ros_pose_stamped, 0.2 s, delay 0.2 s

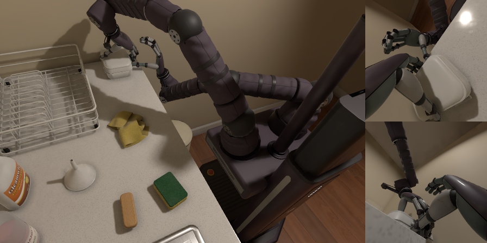R 579 392 995, 34 85 41, -2 -43 90, 108, tips 17 -21 139, 21 102 141, 5 102 141, -12 103 136, -28 106 121. L 610 477 960, 35 24 -90, 4 96 27, 114, tips 9 30 134, 19 -102 142, 4 -101 141, -12 -101 136, -28 -104 121. Camera -298 639 1570, 56 -34 -75, -43 -90 9
right_pose: {position: {x: 0.5793, y: 0.3923, z: 0.9948}, orientation: {x: 0.139, y: 0.525, z: 0.834, w: 0.101}}
right_gripper: {position: 0.1081}
right_thumb: {thumb_x: 0.0172, thumb_y: -0.0211, thumb_z: 0.1386}
right_index: {index_x: 0.0207, index_y: 0.1021, index_z: 0.1407}
right_middle: {middle_x: 0.0045, middle_y: 0.1020, middle_z: 0.1411}
right_ring: {ring_x: -0.0125, ring_y: 0.1031, ring_z: 0.1359}
right_little: {little_x: -0.0280, little_y: 0.1056, little_z: 0.1209}
left_pose: {position: {x: 0.6105, y: 0.4765, z: 0.9598}, orientation: {x: 0.042, y: 0.975, z: 0.130, w: 0.176}}
left_gripper: {position: 0.1142}
left_thumb: {thumb_x: 0.0088, thumb_y: 0.0301, thumb_z: 0.1343}
left_index: {index_x: 0.0188, index_y: -0.1024, index_z: 0.1415}
left_middle: {middle_x: 0.0039, middle_y: -0.1014, middle_z: 0.1407}
left_ring: {ring_x: -0.0121, ring_y: -0.1015, ring_z: 0.1361}
left_little: {little_x: -0.0279, little_y: -0.1045, little_z: 0.1206}

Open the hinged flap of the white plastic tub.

right_pose: {position: {x: 0.5804, y: 0.3989, z: 1.0225}, orientation: {x: 0.138, y: 0.518, z: 0.838, w: 0.104}}
right_gripper: {position: 0.1002}
right_thumb: {thumb_x: 0.0145, thumb_y: -0.0150, thumb_z: 0.1394}
right_middle: {middle_x: 0.0045, middle_y: 0.1015, middle_z: 0.1413}
right_ring: {ring_x: -0.0125, ring_y: 0.1033, ring_z: 0.1359}
left_pose: {position: {x: 0.6104, y: 0.4714, z: 0.9431}, orientation: {x: 0.043, y: 0.976, z: 0.125, w: 0.171}}
left_gripper: {position: 0.1032}
left_thumb: {thumb_x: 0.0146, thumb_y: -0.0077, thumb_z: 0.1450}
left_index: {index_x: 0.0207, index_y: -0.0904, index_z: 0.1429}
left_middle: {middle_x: 0.0041, middle_y: -0.0962, middle_z: 0.1410}
left_ring: {ring_x: -0.0123, ring_y: -0.0999, ring_z: 0.1364}
left_little: {little_x: -0.0279, little_y: -0.1045, little_z: 0.1205}
